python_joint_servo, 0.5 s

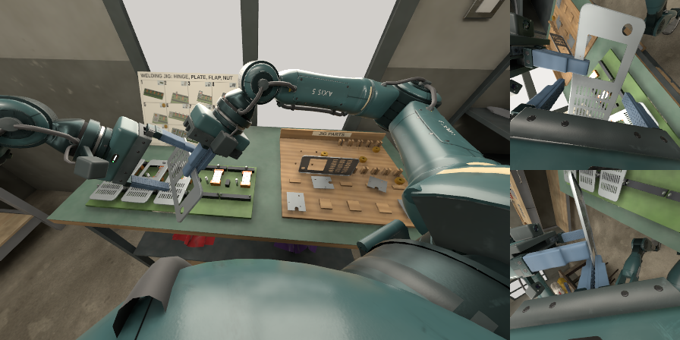R joints 88 48 -77 121 -71 57 71, 374 -19 236, -1 71 -70, 0 -70 -71, 3. L joints 90 43 -82 113 -69 56 -115, 412 10 222, 0 -70 -71, -1 71 -70, 106. Torso joints 375. Base. Head -25 46. Camera 102 -34 484, 63 -30 -72, -43 -90 0
right.servo_j([1.530, 0.832, -1.342, 2.113, -1.242, 0.996, 1.231])
right.gripper.move(0.003)
left.servo_j([1.568, 0.759, -1.437, 1.966, -1.212, 0.970, -2.006])
left.gripper.move(0.106)
torso.move(0.375)
base.move(0.000, 0.000, 0.000)
head.move(-0.439, 0.800)

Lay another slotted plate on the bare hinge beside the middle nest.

right.servo_j([1.530, 0.833, -1.342, 2.115, -1.242, 0.995, 1.231])
right.gripper.move(0.000)
left.servo_j([1.569, 0.748, -1.445, 1.968, -1.230, 0.966, -1.992])
left.gripper.move(0.074)
